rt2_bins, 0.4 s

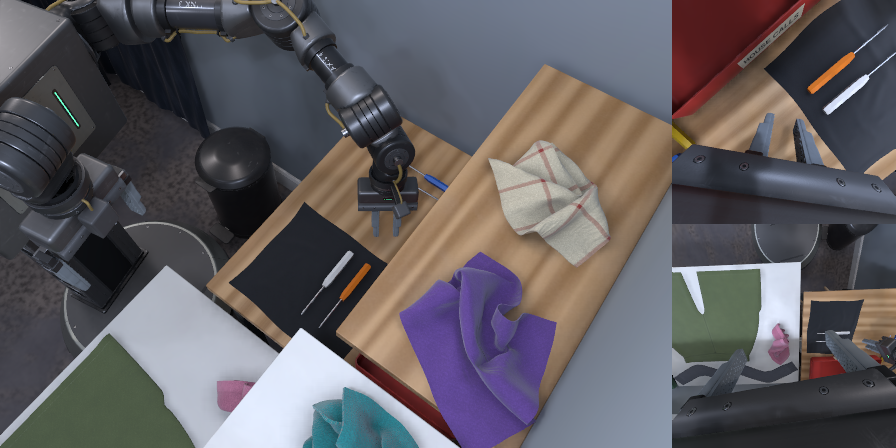R 438 -127 1208, 0 0 -100, 0 100 0, 110. L 699 216 862, 13 -25 -96, -90 -44 -1, 28. Base. Camera 858 -269 1842, -23 41 -88, 90 44 -3

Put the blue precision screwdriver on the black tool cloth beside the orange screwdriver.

0 128 128 128 128 128 128 0 134 163 130 126 128 180 190 128 128 128
